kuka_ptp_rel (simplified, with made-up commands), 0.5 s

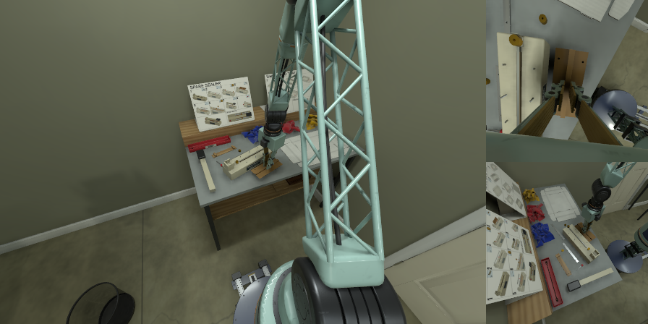R joints 19 44 119 0 17 55, 660 -220 53, 0 0 -100, -96 -27 0, 13. Torso joints 161. Camera 55 180 792, 65 -26 -71, -37 -93 0

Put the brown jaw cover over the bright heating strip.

PTP_REL {A1 -2.72, A2 -4.22, A3 -4.26, A4 -0.08, A5 8.33, A6 2.79}
GRIP(7.0)
